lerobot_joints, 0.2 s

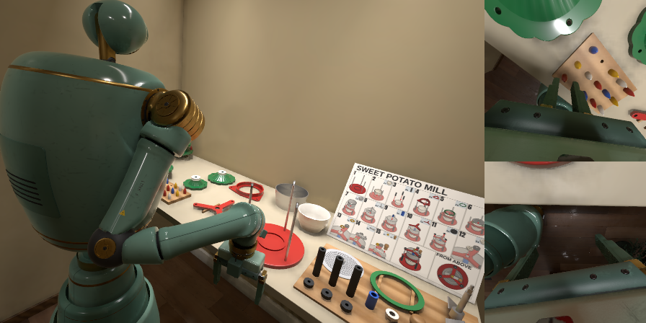R joints -30 -8 62 133 161 133 82, 60 -450 0, 0 0 -100, 0 -100 0, 110. L joints 69 38 -90 125 97 -108 138, 339 124 64, 1 0 -100, 28 -96 0, 24. Torso joints 335. Base. Camera -387 -610 508, 87 37 -32, 42 -90 11
{"right_j1.pos": -30.3, "right_j2.pos": -7.8, "right_j3.pos": 61.8, "right_j4.pos": 133.0, "right_j5.pos": 161.1, "right_j6.pos": 132.8, "right_j7.pos": 81.9, "right_grip.pos": 100, "left_j1.pos": 69.4, "left_j2.pos": 37.8, "left_j3.pos": -89.8, "left_j4.pos": 124.7, "left_j5.pos": 96.5, "left_j6.pos": -107.6, "left_j7.pos": 137.8, "left_grip.pos": 21, "t1.pos": 335.2, "forward.pos": 0.0, "left.pos": 0.0, "turn_left.pos": 0.0}

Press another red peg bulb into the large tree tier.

{"right_j1.pos": -30.3, "right_j2.pos": -7.9, "right_j3.pos": 61.8, "right_j4.pos": 133.0, "right_j5.pos": 161.1, "right_j6.pos": 132.8, "right_j7.pos": 81.9, "right_grip.pos": 100, "left_j1.pos": 69.2, "left_j2.pos": 38.0, "left_j3.pos": -89.8, "left_j4.pos": 125.1, "left_j5.pos": 96.3, "left_j6.pos": -107.4, "left_j7.pos": 137.6, "left_grip.pos": 21, "t1.pos": 335.2, "forward.pos": 0.0, "left.pos": -0.1, "turn_left.pos": 0.0}
